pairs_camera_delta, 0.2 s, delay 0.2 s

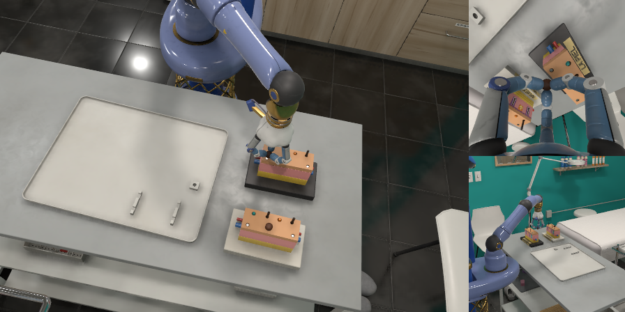R 90 -4 1050, -7 55 83, 98 -12 17, 12, tips 0 -14 133, 12 7 132, -12 7 132. Base. Camera 1805, 9 -55 -83

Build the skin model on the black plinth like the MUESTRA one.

position x=+51 y=+2 z=+19 rotation rx=-0.8 ry=+3.0 rz=+4.2 grip=-12 thumb thumb_x=+0 thumb_y=+2 thumb_z=-1 index index_x=-3 index_y=-2 index_z=-2 middle middle_x=+3 middle_y=-2 middle_z=-2 | base forward=+0 left=+0 turn_left=+0.0
